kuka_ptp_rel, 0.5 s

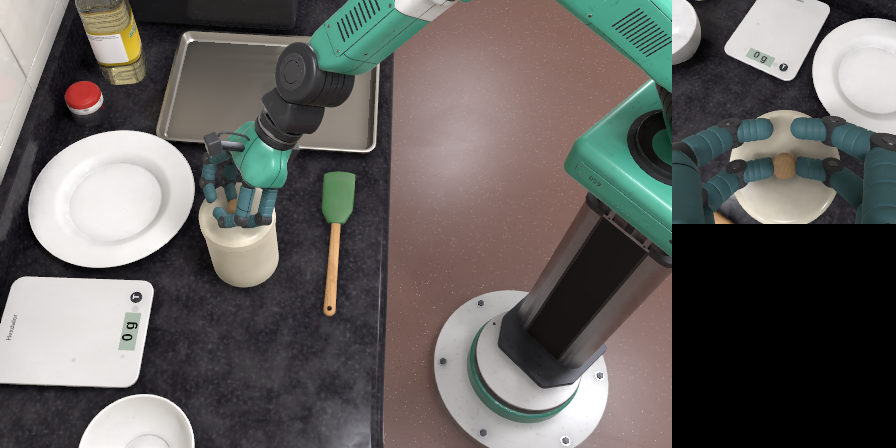R joints 40 43 98 68 15 2, 595 -364 164, 56 -15 -81, -26 -97 0, 12, tips 18 -15 129, 18 13 129, -18 16 130, -18 -16 130. Torso joints 930. Camera 825 120 1002, -35 -37 -86, -75 66 2

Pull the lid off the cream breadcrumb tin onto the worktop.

PTP_REL {A1 0.00, A2 -0.02, A3 0.03, A4 0.07, A5 -0.01, A6 -0.07}
GRIP(12.1)
SET_thumb({thumb_x 0.0, thumb_y -5.1, thumb_z 3.9})
SET_index({index_x 0.0, index_y 9.6, index_z 7.7})
SET_middle({middle_x 0.0, middle_y 10.6, middle_z 7.5})
SET_ring({ring_x 0.0, ring_y -10.6, ring_z 7.5})
